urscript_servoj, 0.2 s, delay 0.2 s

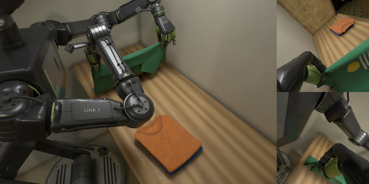R joints 74 0 -66 117 83 -80 2, 218 146 188, 0 2 -100, -35 94 2, 0, tips 14 33 124, 21 48 125, 4 49 125, -12 47 122, -28 88 110. L joints 73 42 -45 69 93 -91 -47, 567 266 188, 1 1 -100, -35 94 0, 0, tips 16 -35 125, 22 -49 125, 5 -50 125, -12 -47 122, -28 -88 110. Torso joints 368. Base. Camera 306 -563 661, 11 73 -68, 98 -18 -5
servoj([1.2900, -0.0072, -1.1605, 2.0352, 1.4556, -1.3975, 0.0291]) # right
rq_move(255) # right
set_thumb([0.014, 0.033, 0.124]) # right
set_index([0.021, 0.048, 0.125]) # right
set_middle([0.004, 0.049, 0.125]) # right
set_ring([-0.012, 0.047, 0.122]) # right
set_little([-0.028, 0.088, 0.110]) # right
servoj([1.2714, 0.7390, -0.7826, 1.2053, 1.6155, -1.5820, -0.8215]) # left
rq_move(255) # left
set_thumb([0.016, -0.035, 0.125]) # left
set_index([0.022, -0.049, 0.125]) # left
set_middle([0.005, -0.050, 0.125]) # left
set_ring([-0.012, -0.047, 0.122]) # left
set_little([-0.028, -0.088, 0.110]) # left
set_torso([0.368])
set_base([0.000, 0.000, 0.0000])

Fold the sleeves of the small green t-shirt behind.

servoj([1.2968, -0.0182, -1.1579, 2.0280, 1.4585, -1.4000, 0.0353]) # right
set_thumb([0.018, 0.062, 0.111]) # right
set_index([0.019, 0.031, 0.117]) # right
set_middle([0.005, 0.041, 0.121]) # right
set_ring([-0.012, 0.048, 0.122]) # right
set_little([-0.028, 0.089, 0.110]) # right
servoj([1.2779, 0.7421, -0.7806, 1.2027, 1.6177, -1.5915, -0.8219]) # left
set_thumb([0.019, -0.067, 0.111]) # left
set_index([0.018, -0.032, 0.117]) # left
set_middle([0.004, -0.042, 0.121]) # left
set_ring([-0.012, -0.048, 0.122]) # left
set_little([-0.028, -0.089, 0.110]) # left
set_base([0.000, 0.000, 0.0001])
